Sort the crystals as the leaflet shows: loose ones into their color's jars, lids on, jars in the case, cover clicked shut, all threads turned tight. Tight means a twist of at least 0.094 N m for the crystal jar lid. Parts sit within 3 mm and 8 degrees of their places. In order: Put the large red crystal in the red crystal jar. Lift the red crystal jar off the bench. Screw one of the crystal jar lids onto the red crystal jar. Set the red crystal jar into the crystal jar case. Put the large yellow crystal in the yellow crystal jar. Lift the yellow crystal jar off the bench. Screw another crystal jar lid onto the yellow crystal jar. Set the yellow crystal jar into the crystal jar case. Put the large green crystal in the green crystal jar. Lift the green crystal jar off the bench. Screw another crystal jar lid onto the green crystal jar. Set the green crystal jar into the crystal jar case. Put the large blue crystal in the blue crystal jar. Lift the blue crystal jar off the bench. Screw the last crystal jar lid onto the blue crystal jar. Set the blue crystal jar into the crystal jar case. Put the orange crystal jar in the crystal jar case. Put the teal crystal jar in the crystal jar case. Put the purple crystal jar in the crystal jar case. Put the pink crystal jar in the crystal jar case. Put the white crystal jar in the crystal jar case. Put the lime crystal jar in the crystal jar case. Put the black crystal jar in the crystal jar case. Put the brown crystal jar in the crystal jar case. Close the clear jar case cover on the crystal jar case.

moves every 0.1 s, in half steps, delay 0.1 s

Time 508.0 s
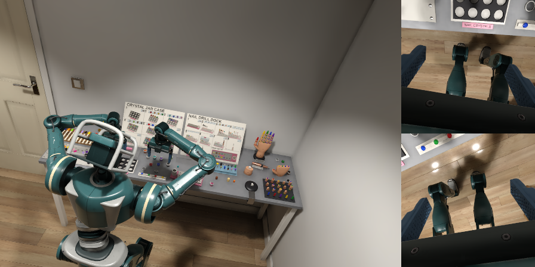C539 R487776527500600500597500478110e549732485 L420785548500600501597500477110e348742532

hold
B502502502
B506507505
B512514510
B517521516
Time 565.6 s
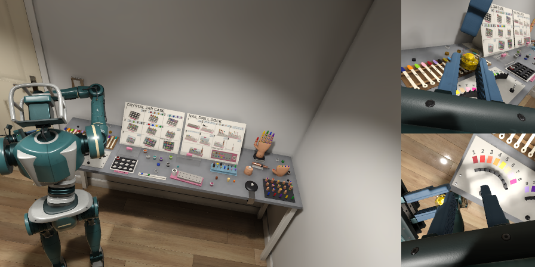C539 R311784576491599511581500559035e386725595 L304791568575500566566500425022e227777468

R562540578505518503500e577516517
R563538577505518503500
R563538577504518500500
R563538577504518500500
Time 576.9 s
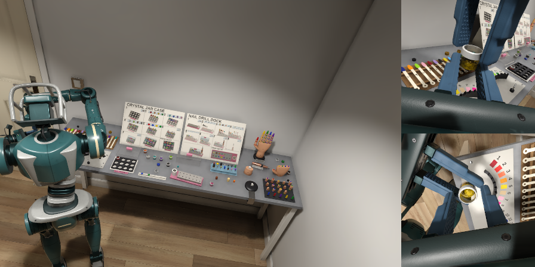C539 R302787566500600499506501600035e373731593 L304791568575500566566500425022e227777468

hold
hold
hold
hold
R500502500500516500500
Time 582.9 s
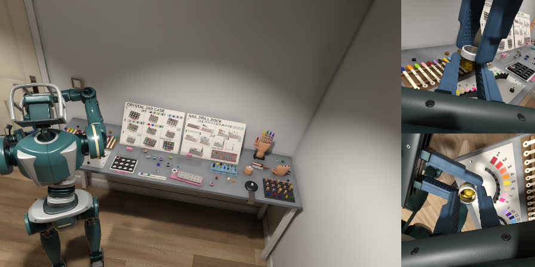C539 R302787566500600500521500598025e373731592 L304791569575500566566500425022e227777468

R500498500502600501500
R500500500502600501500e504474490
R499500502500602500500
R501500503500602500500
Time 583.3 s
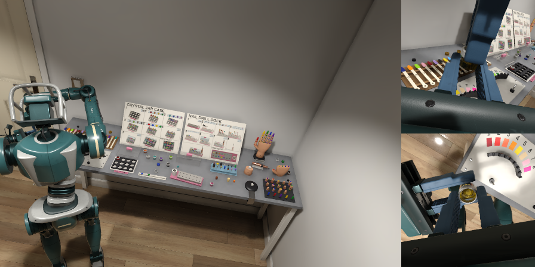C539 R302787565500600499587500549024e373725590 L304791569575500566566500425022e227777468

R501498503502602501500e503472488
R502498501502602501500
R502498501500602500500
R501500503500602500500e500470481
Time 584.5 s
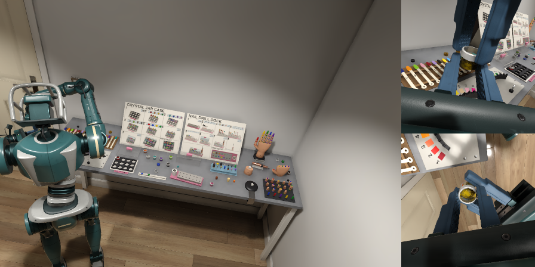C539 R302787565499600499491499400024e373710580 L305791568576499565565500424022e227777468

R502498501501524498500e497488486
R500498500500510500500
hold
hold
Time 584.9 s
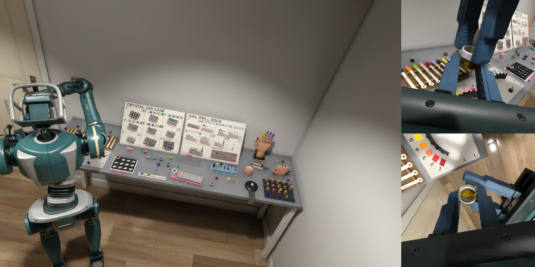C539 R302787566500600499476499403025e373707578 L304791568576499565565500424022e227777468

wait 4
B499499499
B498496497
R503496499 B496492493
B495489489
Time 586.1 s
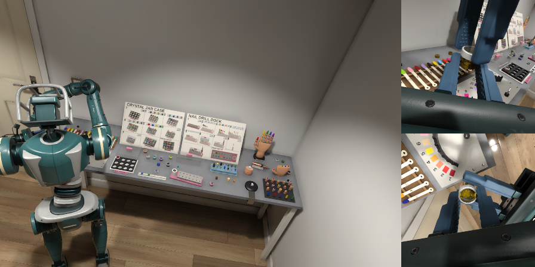C539 R313787568499600499471499404025e384707577 L316790571579499561561500421022e234777474

B486472474
B484470472
B483468470
B482466468
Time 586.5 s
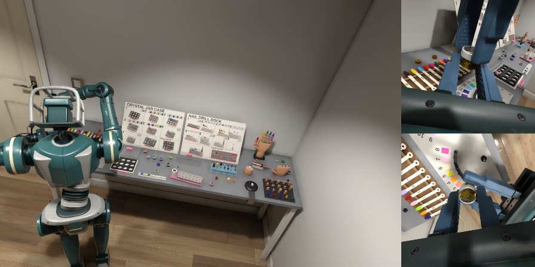C539 R333787571499600500464499407025e405707574 L336790573584499555555500416022e247777483

B482465466
B481464465
B481463464
B480462464
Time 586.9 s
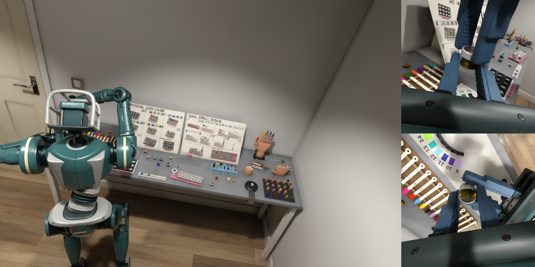C539 R359787572499600500455499411025e430707568 L362790574589499546546500411022e264777494

B480463465
B481464466
R498498499 B482464466
B482465467
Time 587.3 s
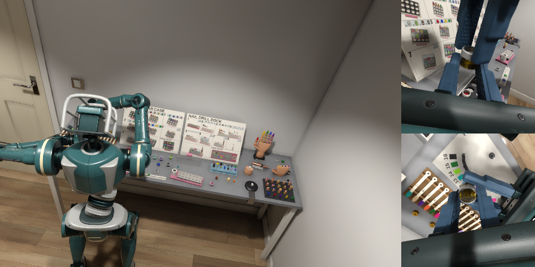C539 R386787570499600500445499416025e457707559 L389790572593499536536500407022e284777503

B483467468
B484469470
B485471473
B487474476
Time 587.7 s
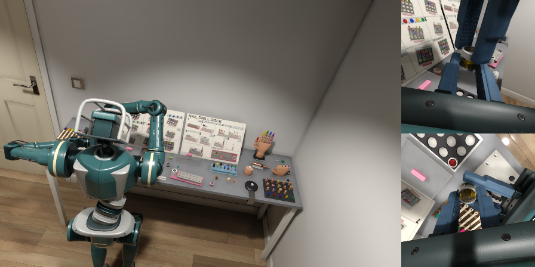C539 R411787567499600500437499422025e480707549 L414790568596499527527500404022e302777510

B488477478
B490480481
B491483484
B493487487
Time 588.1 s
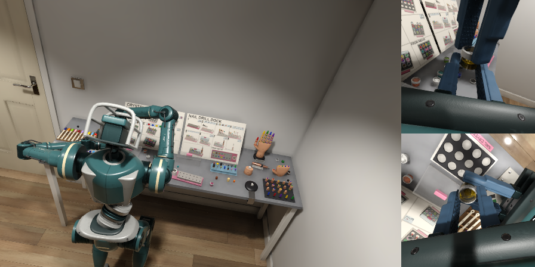C539 R429787562499600500432499427025e498707538 L432790563598499520520500402022e317777514

B495490491
B498494495
hold
hold
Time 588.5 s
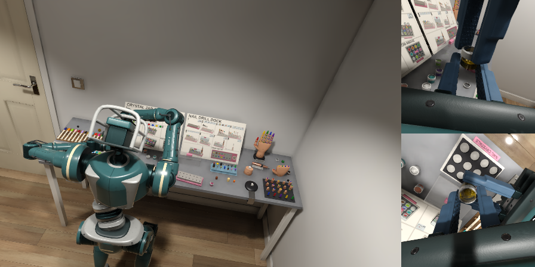C539 R435787560499600500430499429025e502707536 L438790562598499517517500402022e321777515

hold
hold
R500500500500500500500 L500500500500500500521
R500500500 L500500500
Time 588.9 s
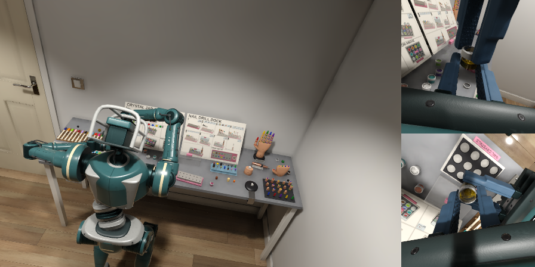C539 R435787561499600500430499429025e502707536 L438790562599499517517500401022e321777515

hold
hold
hold
hold
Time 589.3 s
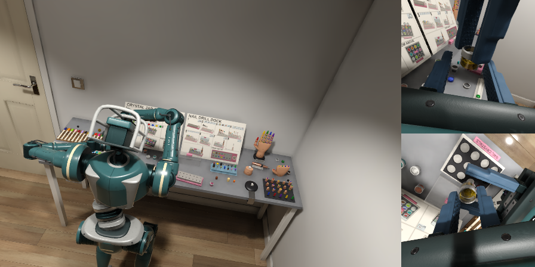C539 R435787561499600500430499429025e502707536 L438790562599499517517500401043e321777515

L480500497
L459500494
L430500488
R500502500500498500500 L406502484
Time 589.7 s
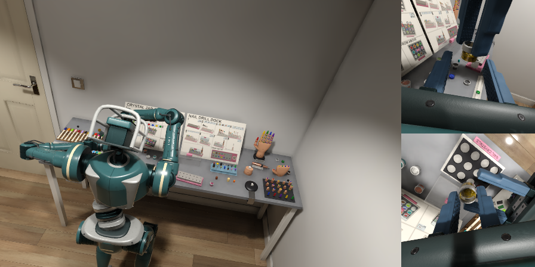C539 R435787561499600500430499429025e502707536 L432790561599499517517500401043e319775511

R500510504500486500500 L396502483500498500500
R498524511500472500500 L391502482
R497544520500468500500 L394502482
R497564528500466500500 L397502484
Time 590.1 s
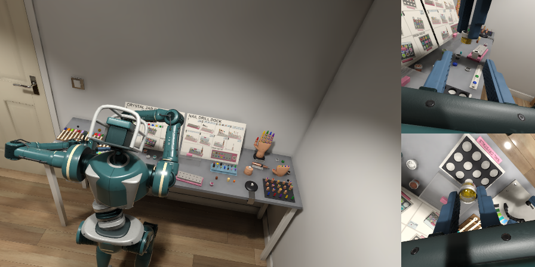C539 R435791562499600500440499420025e502710537 L409791557598500519519500402043e312761496

R496574533500466500500 L420500486499500502500
R495580535500466500500 L447502491
R496580530500468500500 L474500496
R496582526500468500500
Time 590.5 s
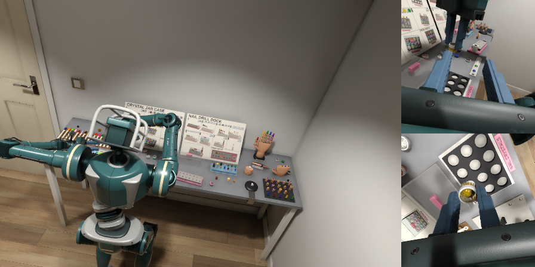C539 R434807569499600499463499407025e499721544 L394791554598501519519500402043e311751488

R498580518503466499500 L500500500
R501574510503468499500e487542513
R500554504500472500500e490530508
R500534500500480500500
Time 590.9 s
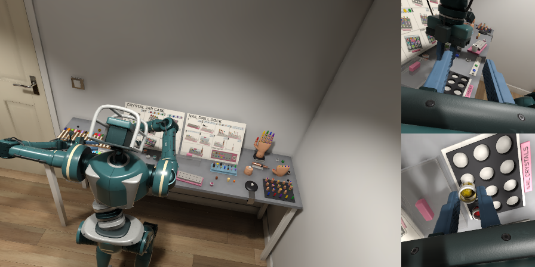C539 R433824572500600499486499401025e496733549 L394791554598501519519500402043e311750488

R500516500500490500500
R500504500500496500500
hold
hold
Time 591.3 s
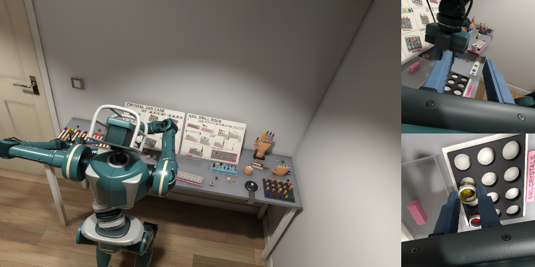C539 R433827572500600499494499400025e495736550 L394791554598500519519500402043e311750488

hold
hold
R499500502
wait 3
R498504499
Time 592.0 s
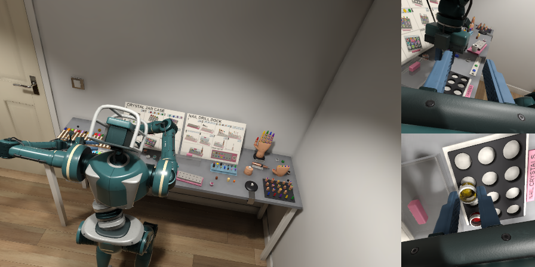C539 R433827573500600499494499400025e495736550 L394791554598500519519500402043e311751488

R498510499
R500514500
R501516498
R501518498
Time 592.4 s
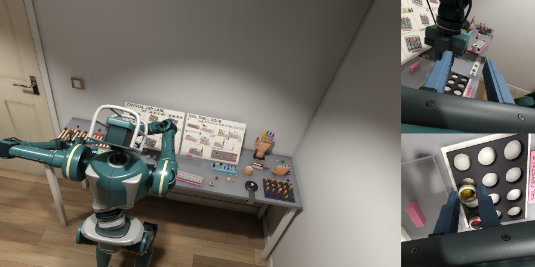C539 R433829573500600499494499400025e495737550 L394791554598500519519500402043e311751488

R500520500
R499516502
R500514500
hold
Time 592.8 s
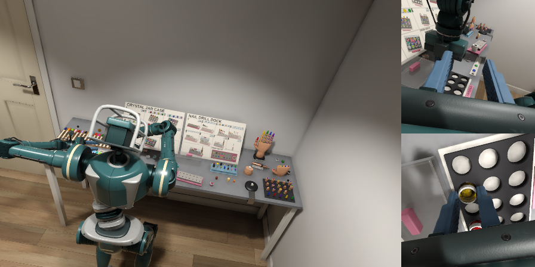C539 R433833572500600499494499400025e494739550 L394791554598500519519500402043e311750488

hold
hold
R500502500499500502510
hold
hold
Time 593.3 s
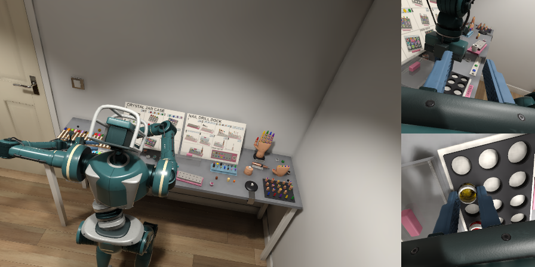C539 R433833572499600499494499400030e494740550 L394791554598500519519500402043e311750488

R500500500
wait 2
R500484500
R505468496
R529468480500498496500
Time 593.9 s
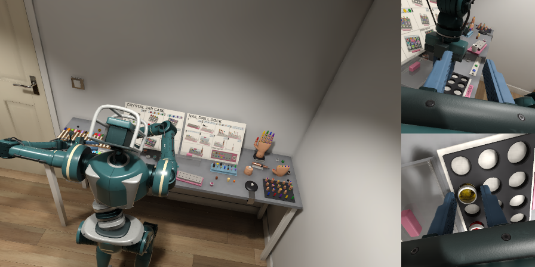C539 R433832572499600499494499400035e494739550 L394791554598500519519500402043e311751488

R555478464500496493500
R574492452500496493500
R583502445499496494500
R585506442499496494500e550464484
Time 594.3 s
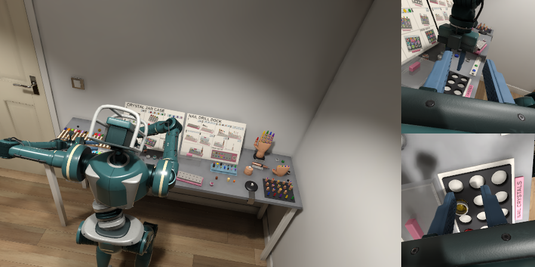C539 R443827565503600499496500400035e503731549 L394791554598500519519500402043e311751488

R585508442500496493500
R584508444498494492500
R579508448498494492500e551488487
R559512461500496493500e547508496
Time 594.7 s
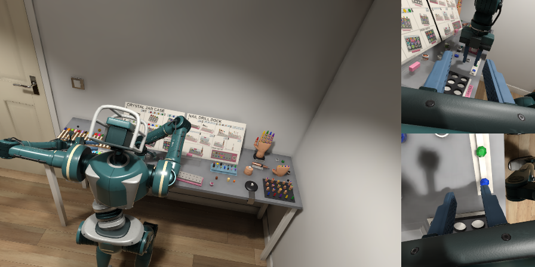C539 R462829553508600499500499400035e514724545 L394791554598500519519500402043e311751488

R536514475499498494500e536522503
R516510489e520516503
Re506508501
hold
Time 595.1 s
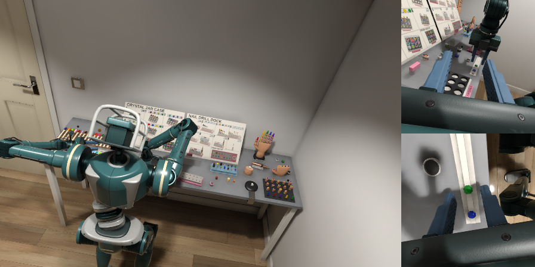C539 R471831547511599499502499400035e522727545 L394791554598500519519500402043e311750488

R500500500
R500502500500500500490
R500504500
R499508502
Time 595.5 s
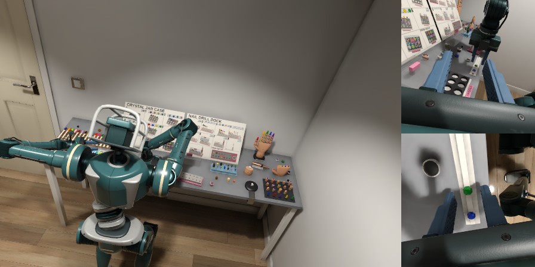C539 R471831547511599499502499400030e522727545 L394791554598500519519500402043e311750488

R499512502501500498500
R500516500e505524508
R500518500e509530508
R502518501e507526507
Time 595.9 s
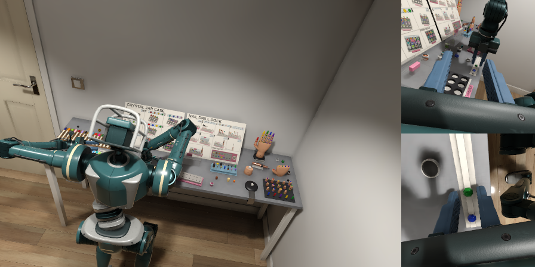C539 R471834547512599499502499400025e522731546 L394791554598500519519500402043e311751488

R500512500
hold
hold
hold
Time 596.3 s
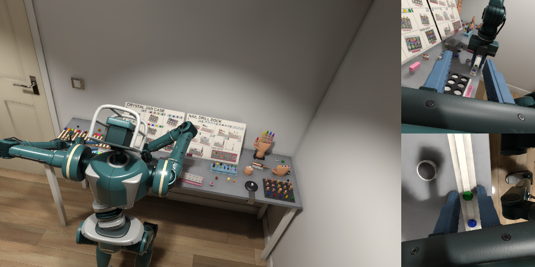C539 R471836547512599499502499400025e522733547 L394791554598500519519500402043e311750488

R500498500500500500475
hold
R500500500
hold
hold
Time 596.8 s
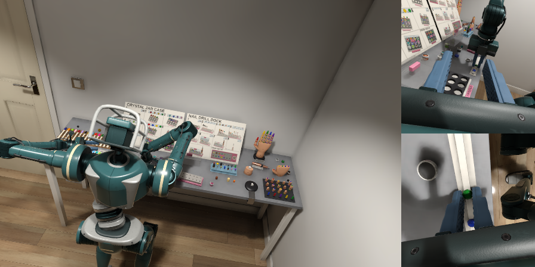C539 R471836547512599499502499400013e522733547 L394791554598500519519500402043e311750488

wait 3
R500482500
R504464500500498500500
R532456506500490500500
R561460512500482500500
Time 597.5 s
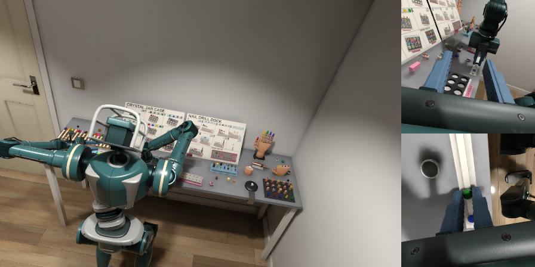C539 R472832547512599500502499400013e524731545 L394791554598500519519500402043e311750488

R586470517500478500500e604504454
R602478521500476500500e626538441
R610484521498478499500e627546428
R608484522498478499500e608546421
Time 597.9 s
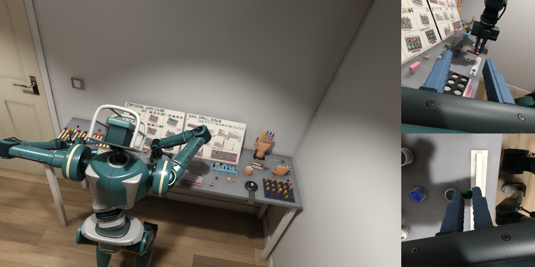C539 R489825551511599502518500402013e546731535 L394791554598500519519500402043e311750488

R608484522501478498500e593540414
R608484522501478498500e577536413
R608484522501476498500e561534416
R608484522498476499500
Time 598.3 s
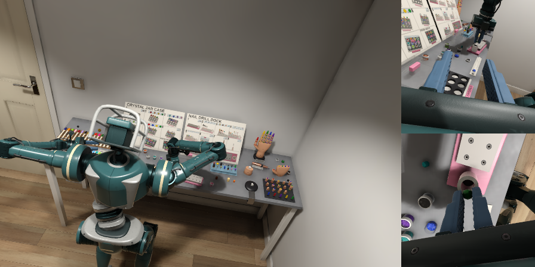C539 R513821556510599504534500406013e567740516 L394791554598500519519500402043e311750488

R608482522498476499500
R608482522501476498500
R608482522501478498500
R607484524500478500500
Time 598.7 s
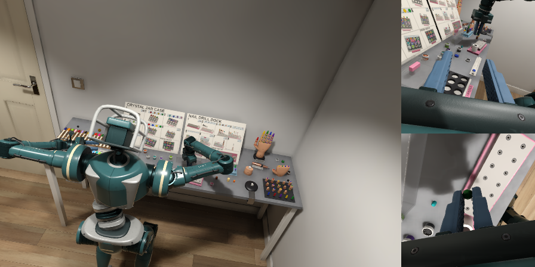C539 R537818561510599506550500414013e576746500 L394791554598500519519500402043e311751488

R604484522500476500500
R601484520501476498500
R579486516501480498500e503498483
R552492511501486498500
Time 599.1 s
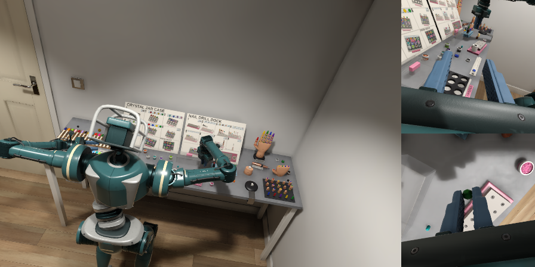C539 R560814566508599508564501424013e579749491 L394791554598500519519500402043e311751488

R524496507501492498500
R506500501
hold
hold
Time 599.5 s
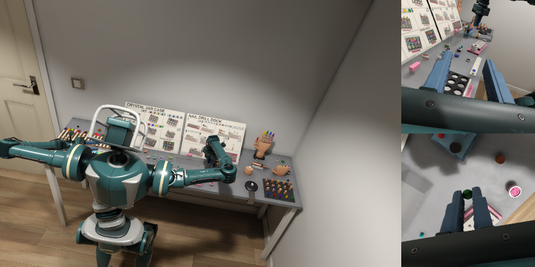C539 R567813567508599509570500428013e579748490 L394791554598500519519500402043e311750488

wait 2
B500499500
B500497501
B500494502
B500491502
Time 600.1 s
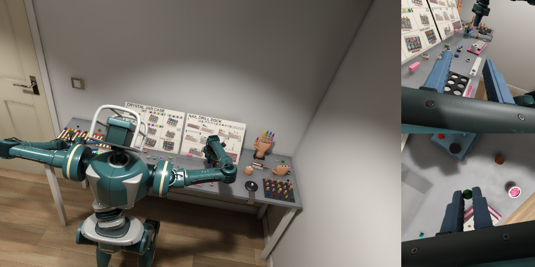C539 R568813567508599509570500428013e580748490 L395791554598500519519500402043e313750487

B500489503
B500487504
B500485504
B500482504
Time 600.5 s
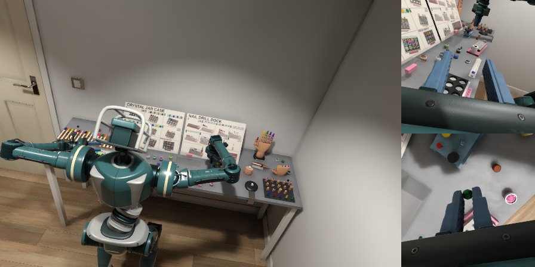C539 R571813568508599509570500429013e584748491 L399791553598500520520500402043e316750486

B500480505
B500478506
B500476507
B500474507
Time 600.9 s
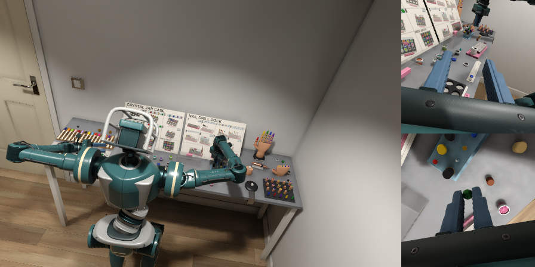C539 R579813570508599509572500430013e592748492 L406791551598500521521500402043e325750483

B500472508
B500470508
B500469508
B500467509
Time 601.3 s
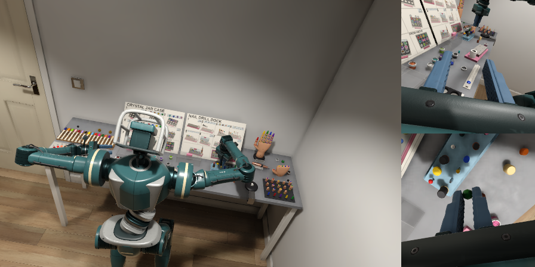C539 R589813572508599509573500432013e603748495 L417791550597500524524500403043e336750480

B500467509
B500465509
B500463510
B500462510
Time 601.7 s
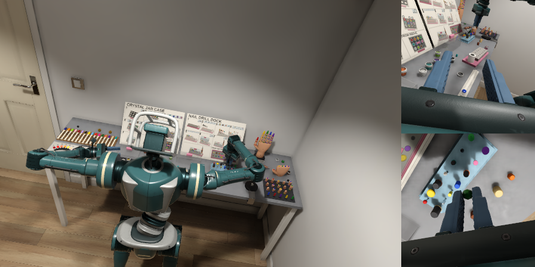C539 R601813575508599509575500434013e617748498 L429791548596500526526500404043e351750476

B500462510
B500462510
B500461511
B500460511
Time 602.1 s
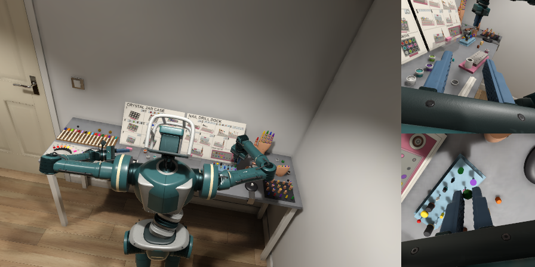C539 R614813578507599510577500436013e633748502 L444791546596500529529500404043e367750472

B500460511
B500461510
B500461510
B500461511
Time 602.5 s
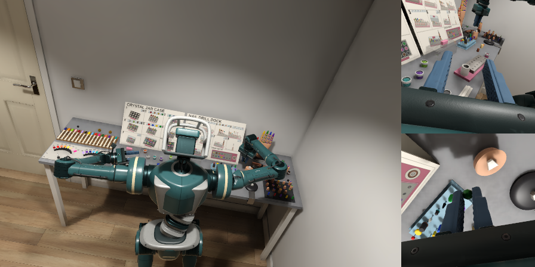C539 R628813583507599510579500439013e649748507 L459791545595500532532500405043e385750468

B500461511
B500461510
B500462510
B500463510
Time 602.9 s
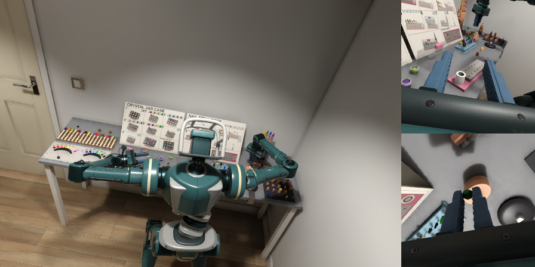C539 R641813587507599510581500441013e665748513 L473791544593500536536500407043e402750465

B500464510
B500465509
B500466509
B500468509
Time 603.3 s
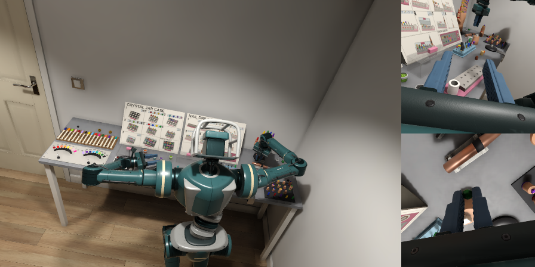C539 R653813592506599510583500444013e679748518 L487791544592500538538500408043e418750462

B500470508
B500471507
B500473507
B500474507
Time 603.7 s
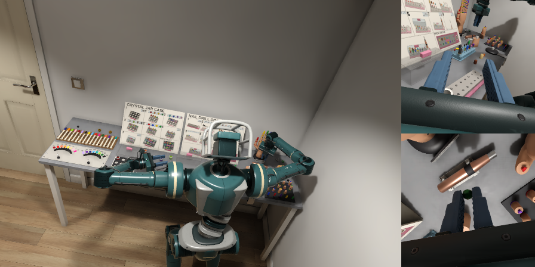C539 R664813596506599510584500446013e692748523 L498791544591500540540500409043e432750461

B500476507
B500478506
B500481505
B500483504
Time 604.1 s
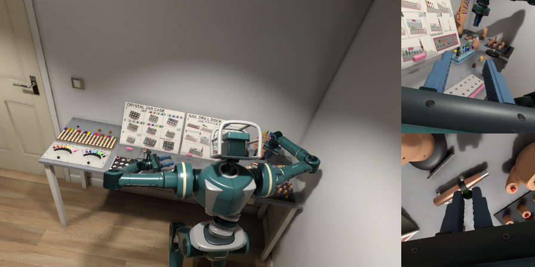C539 R671813600506599511585500448013e701748527 L507791544591500542542500409043e442750460

B500485504
B500488503
B500490503
B500492502
